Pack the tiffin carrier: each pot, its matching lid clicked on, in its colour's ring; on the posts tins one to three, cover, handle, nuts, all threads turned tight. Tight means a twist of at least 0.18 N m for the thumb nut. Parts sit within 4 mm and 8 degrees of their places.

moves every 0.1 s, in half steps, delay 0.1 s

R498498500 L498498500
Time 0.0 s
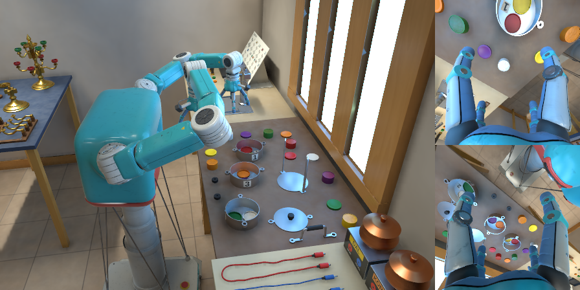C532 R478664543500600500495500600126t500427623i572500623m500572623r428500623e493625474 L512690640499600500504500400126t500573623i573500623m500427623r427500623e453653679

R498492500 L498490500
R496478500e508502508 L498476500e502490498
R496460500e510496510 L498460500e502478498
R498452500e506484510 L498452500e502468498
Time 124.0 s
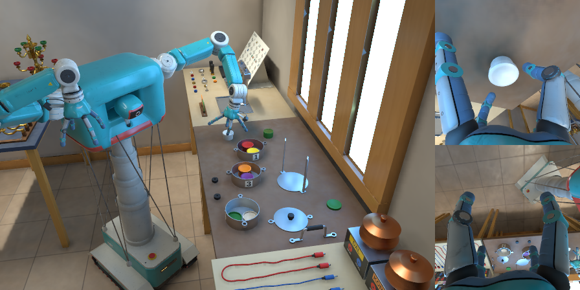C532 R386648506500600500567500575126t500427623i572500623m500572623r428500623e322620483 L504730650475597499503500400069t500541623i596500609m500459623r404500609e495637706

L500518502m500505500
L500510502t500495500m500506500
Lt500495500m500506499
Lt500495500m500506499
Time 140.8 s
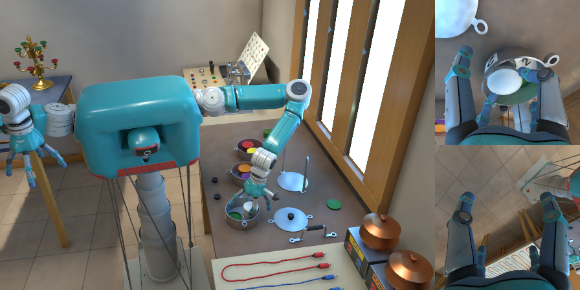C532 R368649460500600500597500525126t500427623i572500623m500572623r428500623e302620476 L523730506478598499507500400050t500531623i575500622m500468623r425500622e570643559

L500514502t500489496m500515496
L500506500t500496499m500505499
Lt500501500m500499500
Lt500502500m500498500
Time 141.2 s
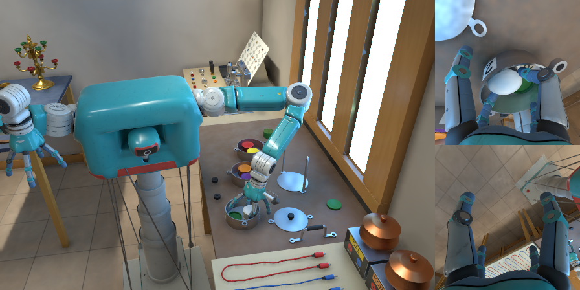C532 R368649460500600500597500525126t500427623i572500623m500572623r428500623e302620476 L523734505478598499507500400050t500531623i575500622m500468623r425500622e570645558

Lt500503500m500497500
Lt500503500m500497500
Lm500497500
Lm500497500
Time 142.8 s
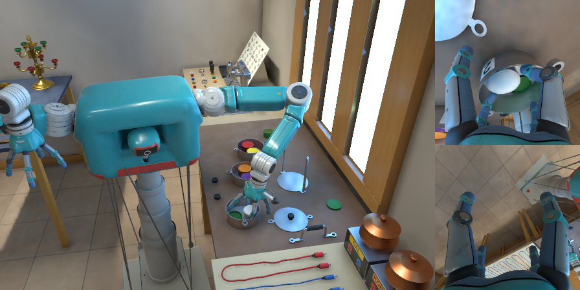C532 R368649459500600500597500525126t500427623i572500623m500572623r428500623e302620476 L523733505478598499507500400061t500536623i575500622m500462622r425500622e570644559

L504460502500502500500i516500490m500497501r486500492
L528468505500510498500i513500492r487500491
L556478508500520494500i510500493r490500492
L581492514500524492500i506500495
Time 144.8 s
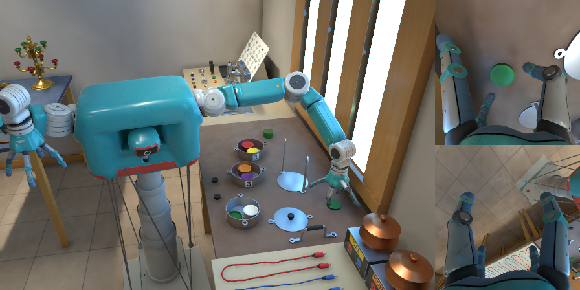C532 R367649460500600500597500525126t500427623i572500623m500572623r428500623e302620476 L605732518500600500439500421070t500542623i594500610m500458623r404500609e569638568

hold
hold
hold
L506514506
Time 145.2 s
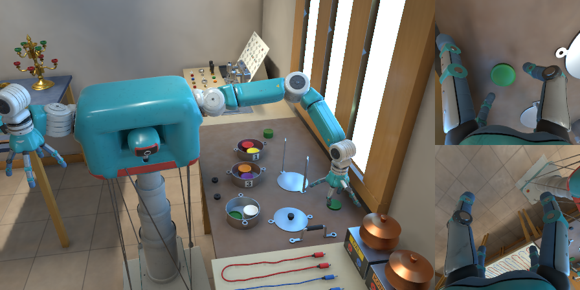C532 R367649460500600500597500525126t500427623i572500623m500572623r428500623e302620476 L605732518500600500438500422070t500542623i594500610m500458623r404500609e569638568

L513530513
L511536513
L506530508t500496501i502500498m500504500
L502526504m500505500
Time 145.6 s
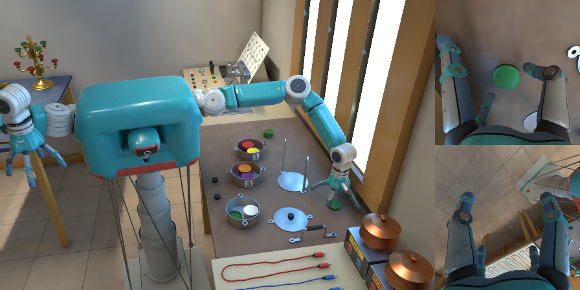C532 R368649460500600500597500525126t500427623i572500623m500572623r428500623e302620476 L607736520500600500438500422070t500542623i594500610m500458623r404500609e570641566

L502518502t500495500m500505500
L500510500t500495500m500505500
Lt500494500m500505500
Lt500495500m500505500
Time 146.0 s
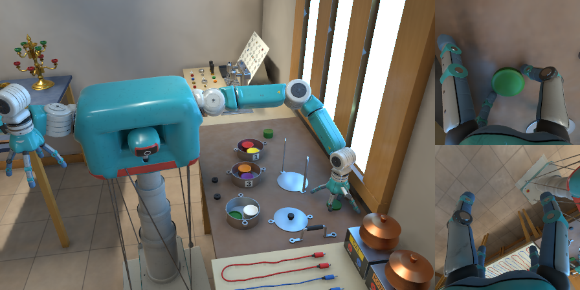C532 R367649460500600500597500525126t500427623i572500623m500572623r428500623e302620476 L607742521500600500438500421062t500537623i594500611m500462623r404500609e570644565

Lt500495500m500505500
Lt500494500m500505500
Lt500499500m500502500
Lt500495498i502500498m500508498r501500501
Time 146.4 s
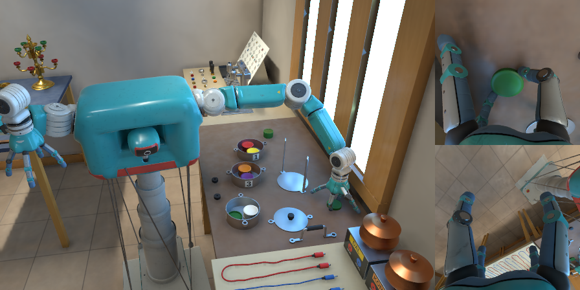C532 R367649460500600500597500525126t500427623i572500623m500572623r428500623e302620476 L607741521500600500438500421054t500532624i594500611m500464623r404500609e570644565

Lt500490496i499500500m500517495r504500503
Lt500485495i497500503m500522493r505500504
Li495500503r505500504
L498496500t500486495i496500503r505500504
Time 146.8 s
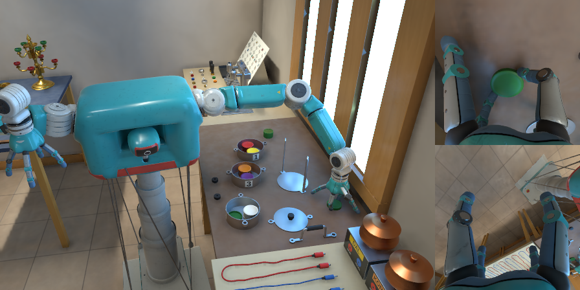C532 R367649460500600500597500525126t500427623i572500623m500572623r428500623e302620476 L607742521500600500438500421051t500530623i591500613m500466623r406500610e570644565

L496476498i495500503r505500504
L488450493i494500504r506500504
L471430481r506500504
L451422466i495500503r506500503
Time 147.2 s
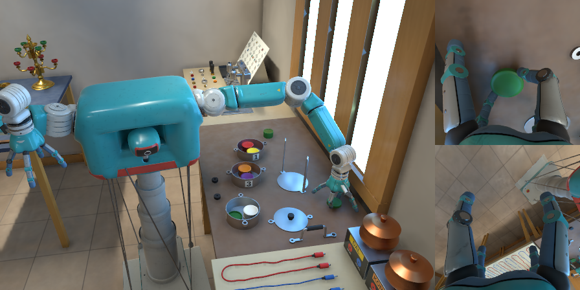C532 R368649459500600500597500525126t500427623i572500623m500572623r428500623e302620476 L607739520500600500438500422051t500530623i586500616m500466623r412500615e570641567

L442424457r506500503
L440424455r506500503
L438424455500502500500
L436426453i498500501r504500502
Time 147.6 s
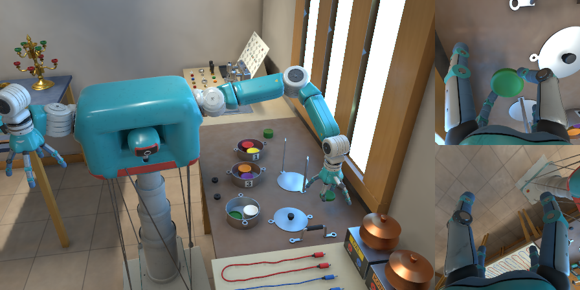C532 R368649459500600500597500525126t500427623i572500623m500572623r428500623e302620476 L595721511500600500438500422051t500530623i581500620m500466623r420500619e568633570

L436428453
L438428453
L436428451
L436428453
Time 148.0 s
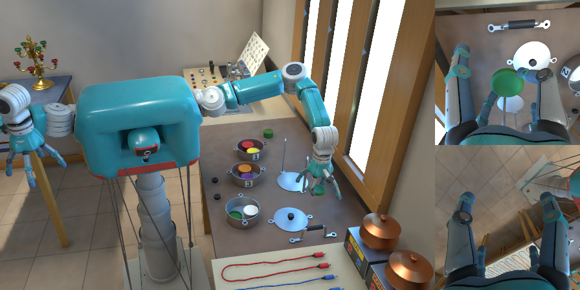C532 R368649460500600500597500525126t500427623i572500623m500572623r428500623e302620476 L581705500501600500437500422051t500530623i579500621m500466623r423500621e568629569

L436428455500502502500
L440432455
L452444464
L465460474
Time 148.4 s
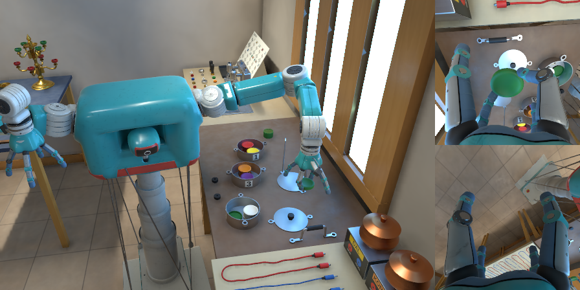C532 R367649460500600500597500525126t500427623i572500623m500572623r428500623e302620476 L567690490500600500437500423051t500530623i579500621m500466623r423500621e568630562

L481478487
hold
L500498502
hold
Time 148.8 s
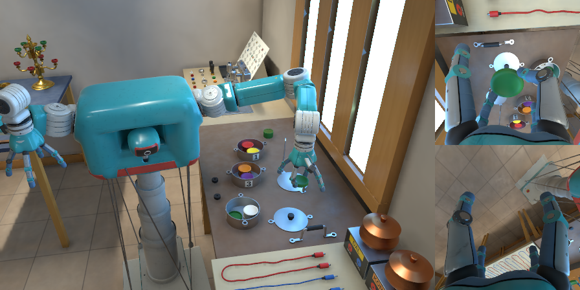C532 R367649460500600500597500525126t500427623i572500623m500572623r428500623e302620476 L562684486500600500437500423051t500530623i579500621m500466623r423500621e568630559

hold
B499500506
B498500516
B498500529
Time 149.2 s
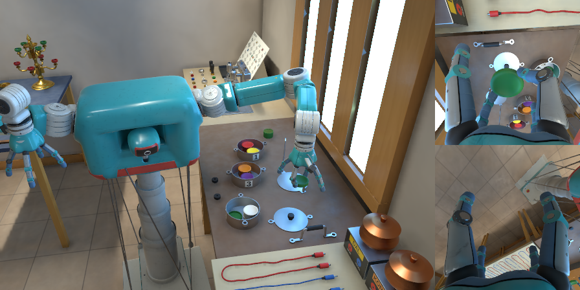C532 R368649459500600500597500525126t500427623i572500623m500572623r428500623e302620476 L563685487500600500437500422051t500530623i579500621m500466623r423500621e568630560

L500496506 B497501540
R502498500 B495502549
B494503559
L500498502 B494504568
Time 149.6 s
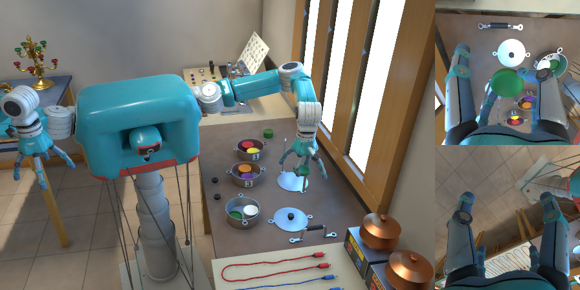C532 R377649455500600500593500536126t500427623i572500623m500572623r428500623e310620464 L568684504500600500445500416051t500530623i579500621m500466623r423500621e565630576

R502498500 L502498502 B494506574
B494507580
L500498502 B493509584
B493511585
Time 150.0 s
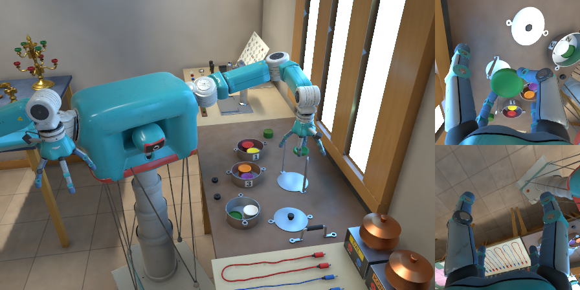C532 R395649450500600500585500553126t500427623i572500623m500572623r428500623e327620446 L572684535500600500463500407051t500530623i579500621m500466623r423500621e555630606

B494514585
B495516585
R502498500 B497517581
B498519572
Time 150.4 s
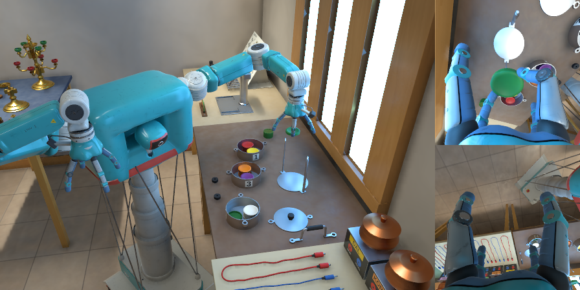C532 R411649449500600500573500568126t500427623i572500623m500572623r428500623e349620430 L570684566500600500481500402051t500530623i579500621m500466623r423500621e538630635

B498521558
B498523544
R496498500 L500496498 B499524536
B500525524
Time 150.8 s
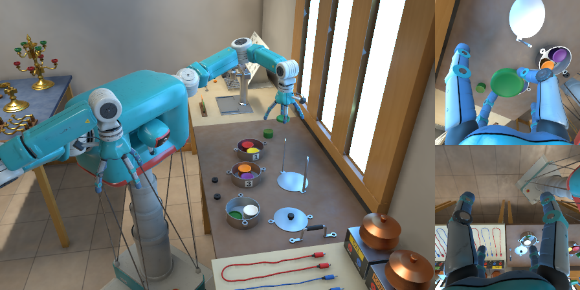C532 R431649450500600500559500581126t500427623i572500623m500572623r428500623e370620420 L564684595500600500500500400051t500530623i579500621m500466623r423500621e521630655

L502500498
hold
R494496502 L496496500
hold
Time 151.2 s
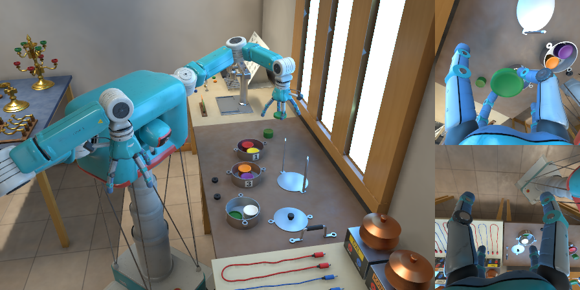C532 R436649450499600500555500584126t500427623i572500623m500572623r428500623e376620418 L562685601500600500505500400051t500530623i579500621m500466623r423500621e517630659

hold
hold
hold
hold
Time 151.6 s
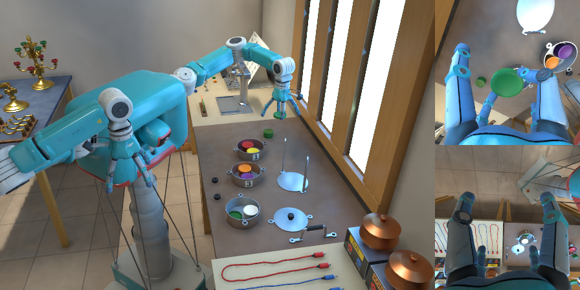C532 R436649450500600500555500584126t500427623i572500623m500572623r428500623e376620418 L562685601500600500505500400051t500530623i579500621m500466623r423500621e517630659

hold
hold
L497514520 B500500500
L496532542
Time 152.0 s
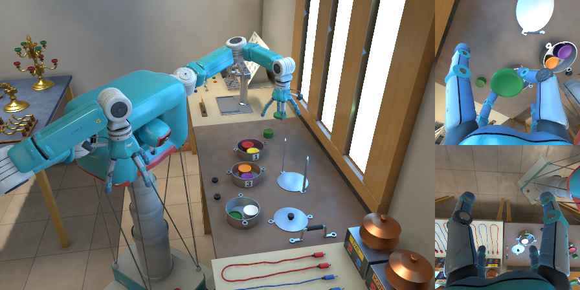C532 R435649450500600500555500583126t500427623i572500623m500572623r428500623e376620418 L562685601500600500505500400051t500530623i579500621m500466623r423500621e518630658

L495548562
L493558574500502500500
L493562578
R500498500 L493562578
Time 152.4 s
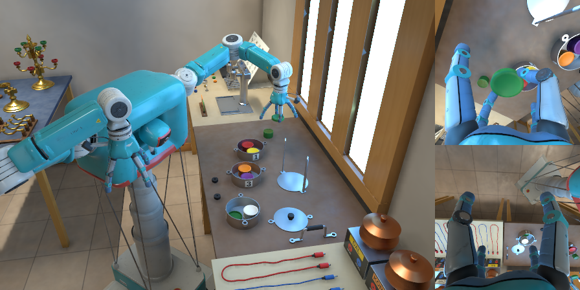C532 R435648450500600500555500583126t500427623i572500623m500572623r428500623e376620418 L561695613500600500504500400051t500530623i579500621m500466623r423500621e511628664

L492562580
L492564580500502498500
L492564580
L494562580
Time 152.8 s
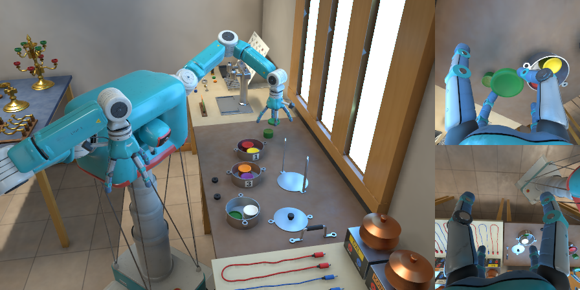C532 R435649450500600500555500583126t500427623i572500623m500572623r428500623e376620418 L560709630500600500503500400051t500530623i579500621m500466623r423500621e505626668

L495562576
L495558572500502500500
L493548560
L496532544
